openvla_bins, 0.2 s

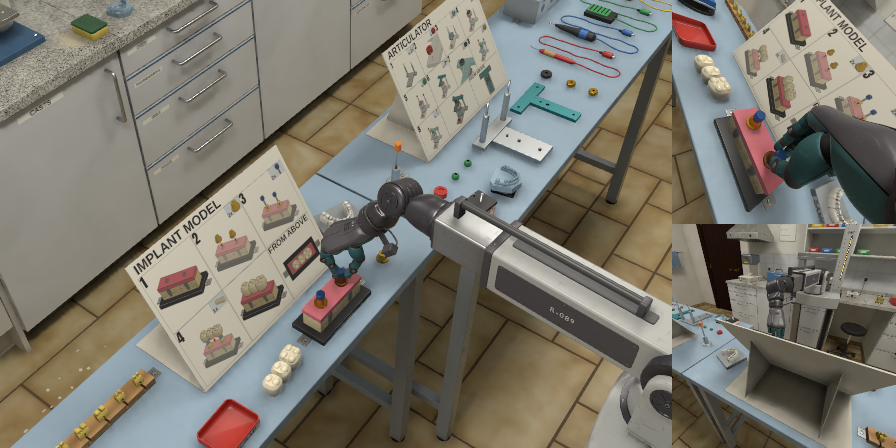R 11 95 1654, 1 69 72, -100 -4 6, 8, tips 19 35 121, 23 59 122, 6 58 123, -8 29 65, -17 31 56. Base. Camera 2227, -1 -70 -71

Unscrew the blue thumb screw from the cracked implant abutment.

128 127 128 128 70 67 0 127 128 128 128 128 128 128 128 128 128 128 128 128 128 128 128 128 128
